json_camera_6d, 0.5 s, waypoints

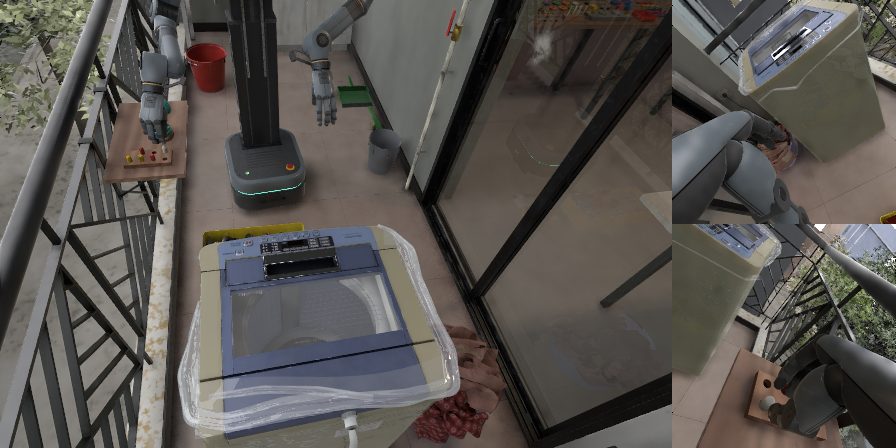R -575 -288 1305, -8 68 73, -3 73 -68, 17, tips 17 30 123, 25 63 125, 6 63 125, -13 40 66. L -60 -393 1380, -9 63 77, -29 -76 58, 96, tips 17 13 122, 29 -106 123, 6 -107 125, -18 -107 121. Base. Camera 1770, 9 -63 -77
{"right": {"position": [-0.575, -0.288, 1.305], "rotation": [0.996, 0.081, 0.040, -0.032, 0.730, -0.683], "gripper": 0.017, "thumb": [0.017, 0.030, 0.123], "index": [0.025, 0.063, 0.125], "middle": [0.006, 0.063, 0.125], "ring": [-0.013, 0.040, 0.066]}, "left": {"position": [-0.060, -0.393, 1.380], "rotation": [-0.953, 0.174, -0.248, -0.290, -0.758, 0.584], "gripper": 0.096, "thumb": [0.017, 0.013, 0.122], "index": [0.029, -0.106, 0.123], "middle": [0.006, -0.107, 0.125], "ring": [-0.018, -0.107, 0.121]}, "base": [0.000, 0.000, 0.000]}

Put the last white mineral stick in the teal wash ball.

{"right": {"position": [-0.575, -0.278, 1.311], "rotation": [0.996, 0.081, 0.040, -0.032, 0.726, -0.687], "gripper": 0.017, "thumb": [0.017, 0.029, 0.123], "index": [0.025, 0.064, 0.125], "middle": [0.006, 0.064, 0.124], "ring": [-0.013, 0.040, 0.066]}, "left": {"position": [-0.060, -0.393, 1.380], "rotation": [-0.953, 0.174, -0.248, -0.290, -0.758, 0.584], "gripper": 0.096, "thumb": [0.017, 0.013, 0.122], "index": [0.029, -0.106, 0.123], "middle": [0.006, -0.107, 0.125], "ring": [-0.018, -0.107, 0.121]}, "base": [0.000, 0.000, 0.000]}
